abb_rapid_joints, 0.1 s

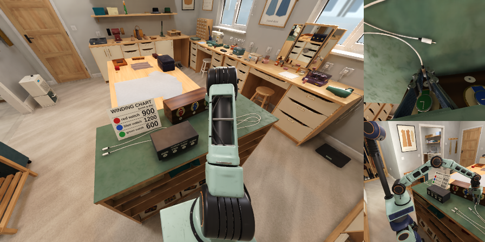R joints 19 55 -11 65 11 46 -48, 661 -302 951, 21 -12 -97, -28 94 -18, 11. Torso joints 418. Camera -1 113 1557, 69 -19 -70, -27 -96 0
MoveAbsJ [19.3,55.5,-11.0,65.5,10.7,46.2,-48.5], vmax, fine, tool0;
g_MoveTo 10.9;
Set_torso [417.8];

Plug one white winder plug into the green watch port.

MoveAbsJ [19.0,57.2,-11.1,61.7,10.6,48.3,-47.6], vmax, fine, tool0;
g_MoveTo 0.0;
